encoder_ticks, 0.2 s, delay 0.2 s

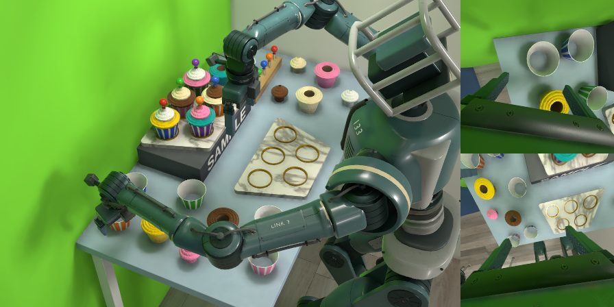R joints 117 2 -90 77 116 -97 77, 411 66 323, 0 0 -100, 0 -100 0, 110. L joints 75 40 -70 53 88 -76 -13, 638 314 91, 22 -27 -94, -41 -90 17, 110. Torso joints 366. Base. Camera -69 1121 1381, 30 -63 -72, -91 -42 -2
3384,2067,1029,2919,3373,940,2921,110,2902,2499,1256,2657,3047,1185,1904,110,366,0,0,2048

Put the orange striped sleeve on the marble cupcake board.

3383,2067,1029,2919,3373,941,2921,110,2968,2394,1179,2566,3014,1222,1858,110,366,0,0,2048
